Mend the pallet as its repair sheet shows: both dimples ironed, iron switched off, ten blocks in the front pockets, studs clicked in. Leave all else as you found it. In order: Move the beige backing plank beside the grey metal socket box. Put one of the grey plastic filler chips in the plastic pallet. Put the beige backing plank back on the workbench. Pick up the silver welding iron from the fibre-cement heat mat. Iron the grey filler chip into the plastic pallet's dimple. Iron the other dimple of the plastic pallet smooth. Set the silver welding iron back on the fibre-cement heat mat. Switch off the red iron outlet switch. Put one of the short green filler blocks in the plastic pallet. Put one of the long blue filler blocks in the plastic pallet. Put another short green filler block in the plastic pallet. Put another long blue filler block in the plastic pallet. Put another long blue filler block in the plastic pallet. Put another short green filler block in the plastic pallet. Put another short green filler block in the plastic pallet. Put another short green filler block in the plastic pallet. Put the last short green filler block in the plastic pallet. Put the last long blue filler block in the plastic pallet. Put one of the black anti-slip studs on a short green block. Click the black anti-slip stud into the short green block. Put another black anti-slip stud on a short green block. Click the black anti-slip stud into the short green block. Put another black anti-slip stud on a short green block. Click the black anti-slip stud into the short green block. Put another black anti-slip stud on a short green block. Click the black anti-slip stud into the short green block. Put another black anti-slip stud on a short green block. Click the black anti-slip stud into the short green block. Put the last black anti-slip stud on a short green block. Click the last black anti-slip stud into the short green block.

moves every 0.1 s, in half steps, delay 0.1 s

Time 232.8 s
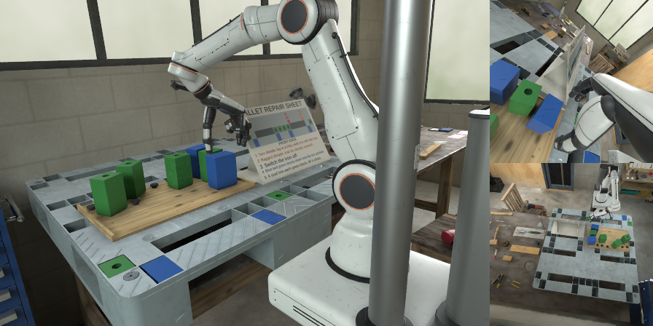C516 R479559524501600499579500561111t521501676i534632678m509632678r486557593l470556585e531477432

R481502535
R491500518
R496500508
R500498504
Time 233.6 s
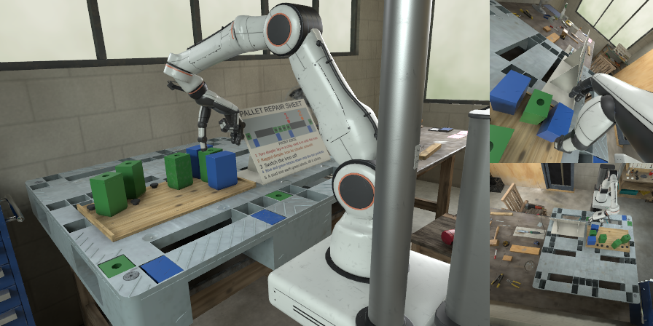C516 R476560529500600500579500561111t521501676i534632678m509632678r486557593l470556585e528480436

R502498498
R502498496
hold
R504498498
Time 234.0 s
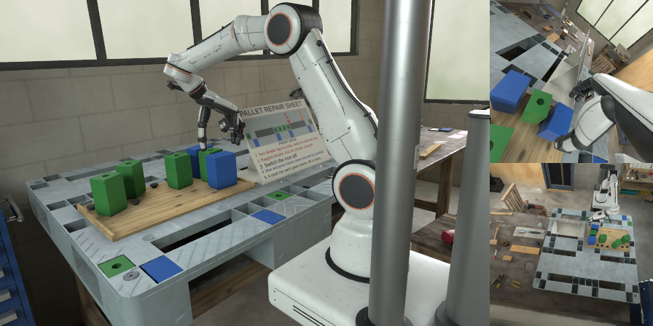C516 R476560529500600500579500561111t521501676i534632678m509632678r486557593l470556585e528480436

hold
hold
R502510498500498500500
R500524498500496500500
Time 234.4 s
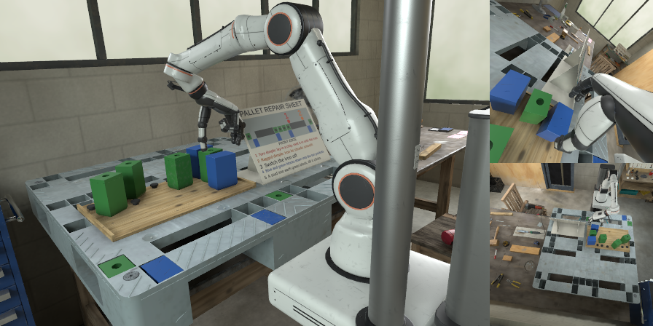C516 R476560529500600500579500561111t521501676i534632678m509632678r486557593l470556585e528480436

R500538498500494500500
R502544498t500504500i500497500m500498500
R502536498t500510500i500491500m500492500
R502522498t500513500i500488500m500488500
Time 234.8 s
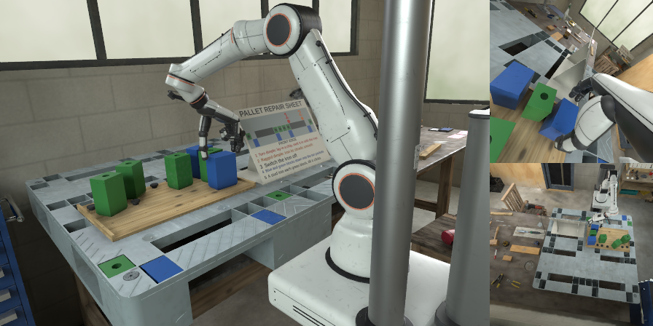C516 R476568529500600499577500563107t521503676i534630678m509631678r486557593l470556585e528480436

R502508500t500513500i500488500m500488500
Rt500501500i500499500m500500499
Rt500506500i499498500m500499499r500500499l500500499
Rt501519499i499492500m500493499r500500496l501500496
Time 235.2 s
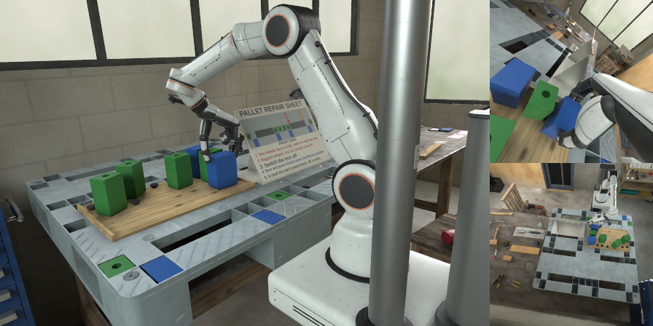C516 R476570529500600500578500563088t521512676i534621678m509622678r486557593l470556585e527481436

Rt502532496i499485499m500485498r500500496
R504496498t502531496i499484499r500500496l501501496
R504482498t502534495i499480498m499482497r500500496l501501496
R504462498t502532495r500501496
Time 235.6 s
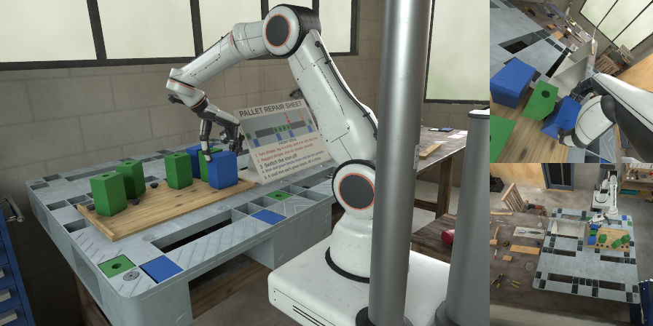C516 R476570529500600499578500563082t522516676i534620678m509620677r486557589l470556580e527481436

R514446490500508500500t502531496i499481499m499483498r500501496l500501497
R525442477500516500500t502530496i499483499m500485498r500501496l500501497
R539460463500524500500t501529496i499484499m500486498r499501496l500501497
R549486455500532500500t501528497i499485499m500487498r499501497l500501497
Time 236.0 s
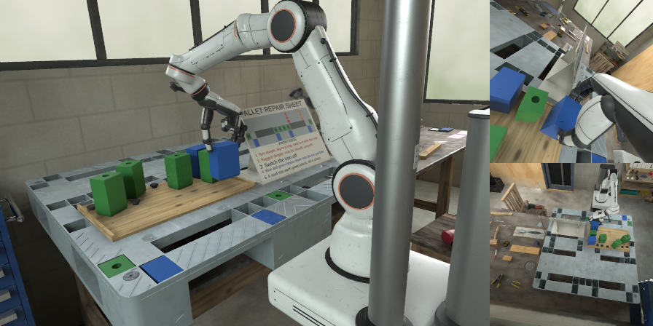C516 R479559526500600500582500557082t522515677i534618678m509619678r486558583l470558576e530479434

R553502450500536500500t501526497i499486499m499488498r499502498l500501497
R553502450498536498500r500502498l500501498
R555502450498536498500t501525497
R553502454498536498500i499487499r500502499
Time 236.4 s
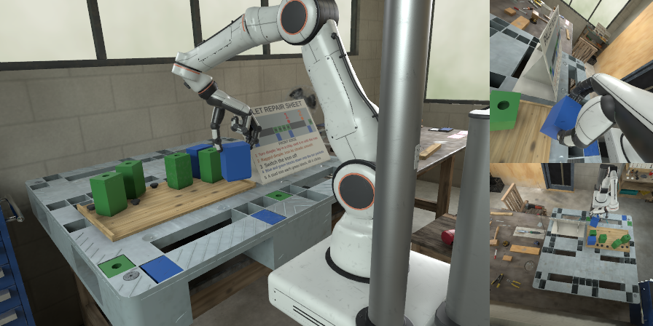C516 R490559515499600501594500533082t521515677i534619678m509619678r486559580l469559573e535476430

R555502456498536498500
R557502458498536498500
R561502464496536500500
R561502470496536500500
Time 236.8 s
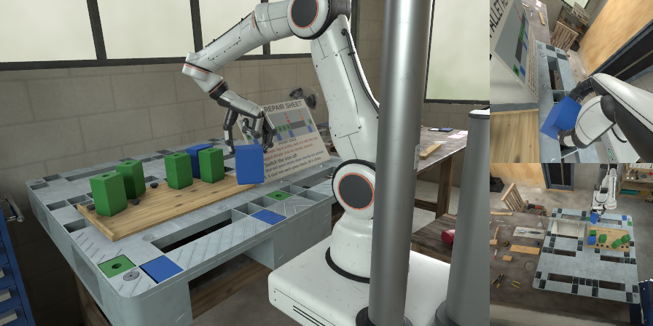C516 R502560506500600501600500508082t521515677i534619678m509619678r486561580l469559572e539473427

R563502474498536498500
R563502478498536498500
R565502482498536498500
R568502488498536498500
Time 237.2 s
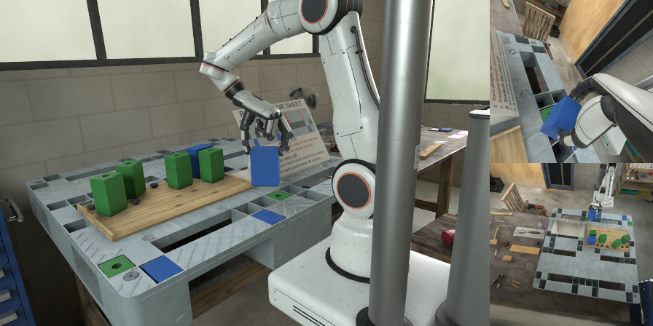C516 R517561501499600501597501478082t521515677i534619678m509619678r486561580l469559572e546471424

R570502492498536498500
R570502496498534498500
R572502498498536498500
R572502502500536498500
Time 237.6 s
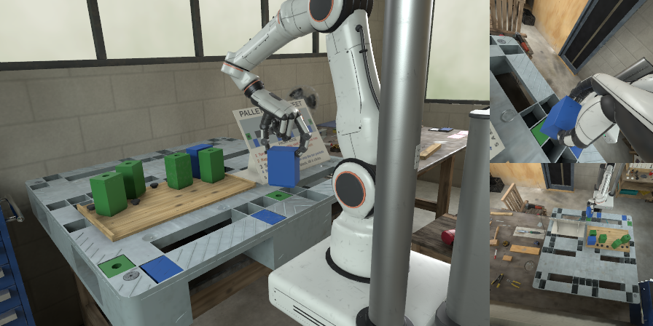C516 R529561500499600500590501456082t521515677i534619678m509619678r486561580l469559572e549471424

R572502502500534498500
R572504500500534498500
R568510500500534500500
R560516500500530498500
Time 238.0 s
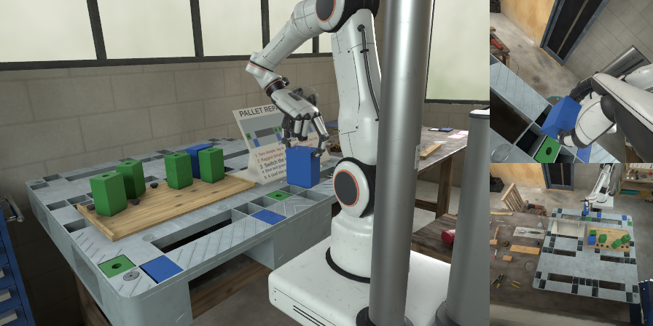C516 R545562500499600500575501434082t521515677i534619678m509619678r486561580l469559572e552471425

R538520501498518498500
R514522500
R500516500
R498506498
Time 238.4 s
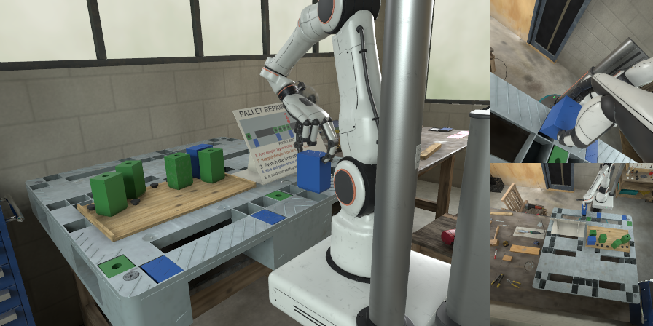C516 R551568500500600499567500426082t521515677i534619678m509619678r486561580l469559572e554471428

R500500498
hold
hold
hold
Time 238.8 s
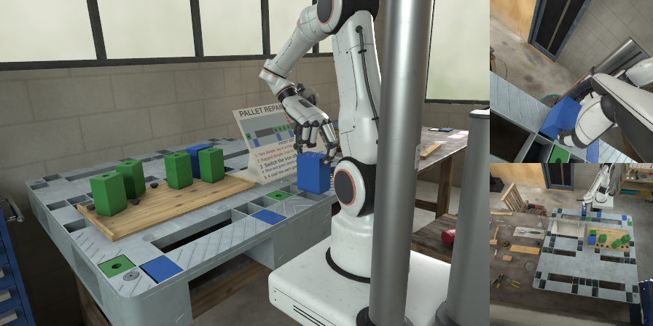C516 R551568500500600500567500426082t521515677i534619678m509619678r486561580l469559572e554471428

hold
R498510496500500502500
R496522494498502502500
R498528496498502502500
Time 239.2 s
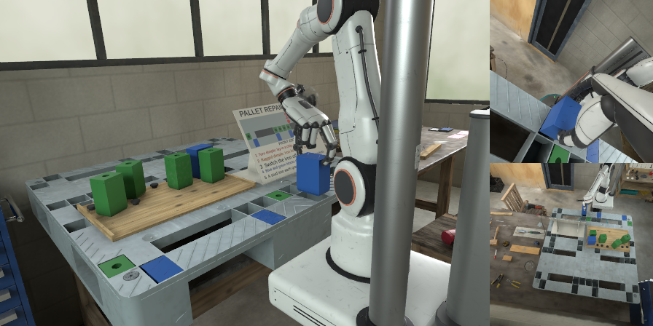C516 R551571500499600499567500426082t521515677i534619678m509619678r486561580l469559572e553472429

R500530498
R502542498
R500558500
R500572500
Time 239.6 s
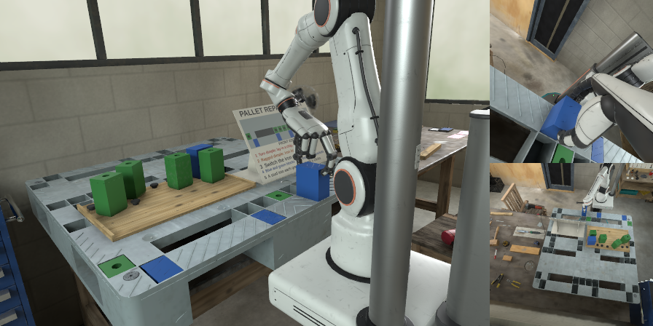C516 R550578500499600499567500425082t521515677i534619678m509619678r486561580l469559572e553472431

R500576498
R502564498
R502548498t501519499i499490500m500491499
R502528498t500506500i500497500m500497500
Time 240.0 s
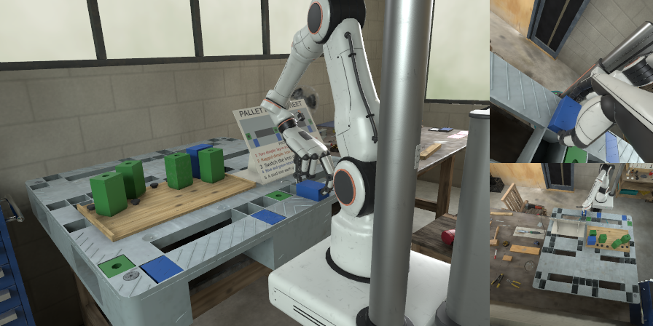C516 R550595500499600498567499425083t521515677i534619678m509619678r486561580l469559572e550475439

R500512498t500499500i500501500m500501500
Rt500499500i500501500m500501500
Rt500499500i500502500m500502500
Rt500499500i500502500m500502500
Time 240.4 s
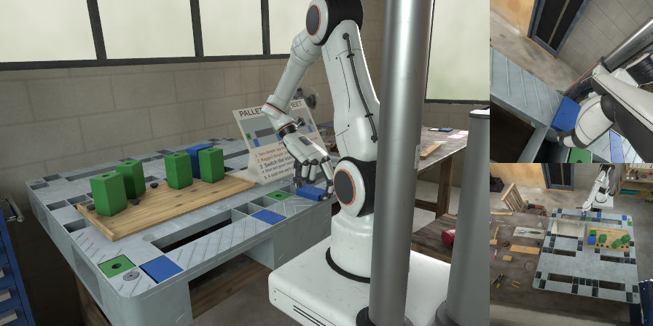C516 R550597500499600499567500425086t521513677i534620678m509620678r486561580l469559572e550476440

Rt500494500i500506500m500506500r500499502l501498503
Rt500493500i500506500m500506500r500495505l501497504
Rr500497508l501497508
R500496498r500499505
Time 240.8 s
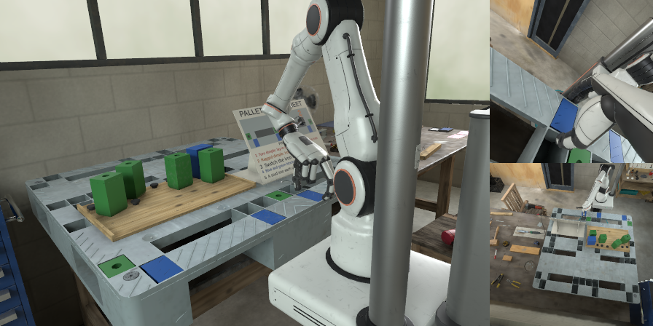C516 R550597500499600499567500425099t521506677i534627678m509627678r486557585l469556577e550476440

R490478498r500500503l500499505
R474456501502496498500t500502500i500498500m500497500r500500506l500500505
R452446503502484498500t500503500i500499500m500498500l501500503
R432448504502472498500t501512500i500495500m500494499r500501501l501501500
